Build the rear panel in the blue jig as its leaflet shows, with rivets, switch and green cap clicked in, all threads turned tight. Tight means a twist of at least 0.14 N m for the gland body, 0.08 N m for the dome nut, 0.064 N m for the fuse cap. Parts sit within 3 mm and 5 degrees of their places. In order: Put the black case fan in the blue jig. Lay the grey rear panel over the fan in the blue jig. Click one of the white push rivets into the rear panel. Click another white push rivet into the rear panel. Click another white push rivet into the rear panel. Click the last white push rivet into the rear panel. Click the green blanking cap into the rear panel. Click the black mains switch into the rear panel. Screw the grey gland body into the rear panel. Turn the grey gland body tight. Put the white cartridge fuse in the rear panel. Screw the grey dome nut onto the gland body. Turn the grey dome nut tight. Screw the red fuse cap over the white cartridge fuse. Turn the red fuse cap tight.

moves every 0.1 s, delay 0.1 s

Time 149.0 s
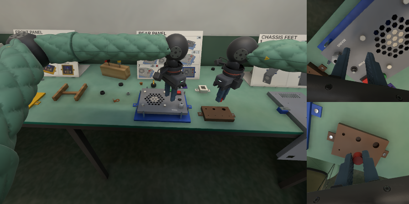C542 R573593361500600500586500551018e678531292 L516591363500600500447500585030e390538361 E503541

R447498514500485500500 L446488515500491500500e453498476
R447498514500485500500 L446489515500492500500e453498474
R447500514500485501500 L445489514500492500500
R449502513500486501500 L445489514500491500500
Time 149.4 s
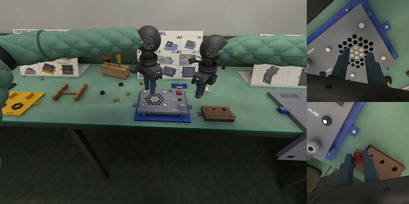C542 R548594369500600499570500571018e659528318 L491586371500600499436501577030e365537347 E503541

R462507509501491500500e468501532 L446489514500491501500
R478511505501496500500 L447489514500492501500
R491508501 L448488514501492500500e466500470
R498503500 L450490513501492500500
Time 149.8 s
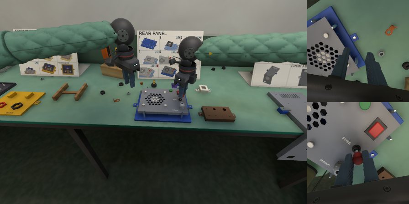C542 R534597372500600500561500579018e651528326 L468582377500600499426501568030e348537333 E503541

L461495510500494501500
L473502508500496501500
L488503504
L497500501
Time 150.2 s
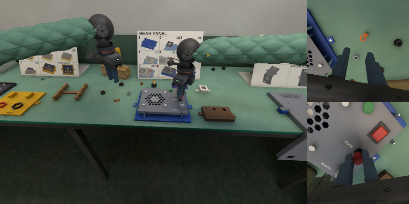C542 R534598373500600500561500579018e651528327 L453581382500600500421500562030e341539326 E503541

L501498499
hold
hold
hold
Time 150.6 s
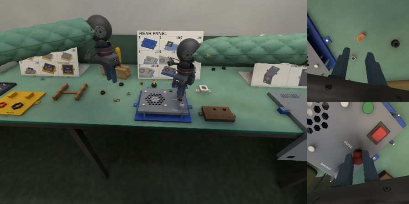C542 R534598373500600500561500579018e651528327 L452581382500600500421500562030e340539326 E503541

R501499499 L502498499
R502499499 L504498499
hold
hold
hold
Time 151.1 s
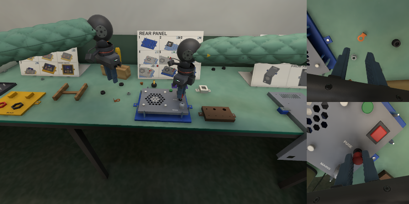C542 R534598373500600500561500579018e651528327 L453581382500600500421500562030e341539326 E503541

R501502498
R502506498
R502507498
R501506499
